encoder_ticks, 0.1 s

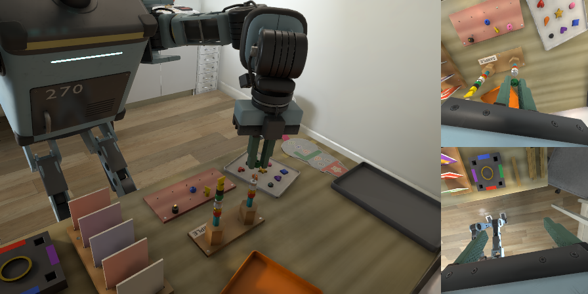R joints 37 117 23 124 128 -95 40, 341 -363 273, 0 0 -100, 0 -100 0, 110. L joints 138 16 -99 61 -75 93 13, 636 125 168, -1 0 -100, 52 86 0, 15. Torso joints 319. Base. Camera 921 -275 507, -58 60 -55, 67 74 9
2471,3383,2307,3460,3501,969,2507,110,3614,2233,927,2740,1192,3111,2194,15,319,0,0,2048

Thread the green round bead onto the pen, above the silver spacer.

2470,3383,2307,3460,3501,969,2507,110,3610,2233,926,2743,1190,3107,2197,12,319,0,0,2048
